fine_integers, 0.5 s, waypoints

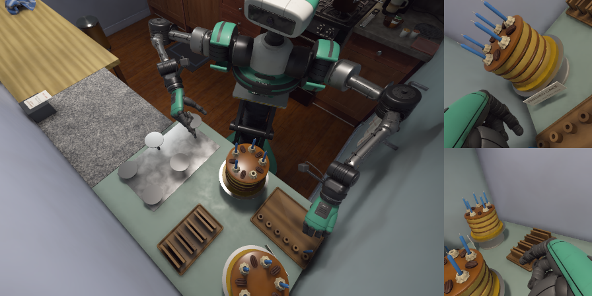R 406 -193 278, 8 75 -65, 100 -8 3, 60, tips 15 -5 124, 15 98 125, 6 44 74, -10 40 66, -22 39 60. L 637 268 179, 14 21 -97, -92 38 -5, 9, tips 15 -30 124, 15 -64 125, 6 -43 74, -10 -40 66, -21 -39 60. Base. Camera 824 11 887, -48 -13 -87, -28 96 1
40619,-19293,27753,-17832,-16748,-8506,6031,1466,-454,12436,1484,9785,12538,603,4371,7406,-960,4009,6569,-2168,3934,5955,63680,26843,17884,-16246,23977,1424,858,1520,-2993,12407,1528,-6400,12519,589,-4303,7377,-959,-4016,6635,-2132,-3931,5988,0,0,0

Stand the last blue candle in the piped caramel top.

40617,-19310,27722,-17823,-16748,-8504,6105,1499,-441,12415,1488,9789,12537,606,4376,7349,-962,4015,6516,-2154,3935,5961,69304,31599,11044,-14370,24278,1464,797,1527,-3004,12389,1567,-6344,12518,623,-4298,7350,-964,-4023,6572,-2129,-3954,5995,-2,4,2
